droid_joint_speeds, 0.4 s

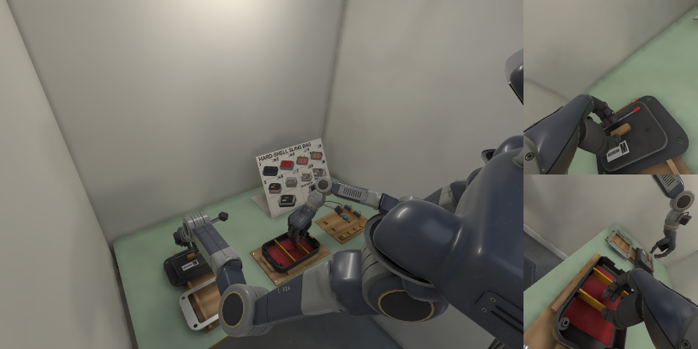R joints 18 41 -51 56 70 -73 -77, 514 -33 865, 0 6 -100, -3 100 6, 16, tips 15 31 125, 24 63 126, 6 63 125, -10 40 65, -22 39 58. L joints 38 53 -57 47 40 -48 4, 670 342 894, 0 0 -100, -100 -5 0, 20, tips 15 -30 124, 24 -64 125, 6 -65 126, -10 -40 66, -21 -39 60. Torso joints 686. Base. Camera 4 522 1623, 69 -49 -53, -57 -82 3

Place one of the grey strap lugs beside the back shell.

[0.44, -0.26, 0.02, 0.67, -0.42, 0.00, 0.77, 0.83, 0.000, 0.000, 0.000, 0.000, 0.000, 0.000, 0.000, 0.000, 0.000, 0.000, 0.000, 0.003, -0.001, 0.000, 0.005, 0.00, 0.00, 0.00, 0.01, 0.00, 0.00, 0.00, 0.79, 0.000, 0.000, 0.000, 0.000, 0.000, 0.000, 0.000, 0.000, 0.000, 0.000, 0.000, 0.000, 0.000, 0.000, 0.000, 0.000, 0.000, 0.000, 0.000]
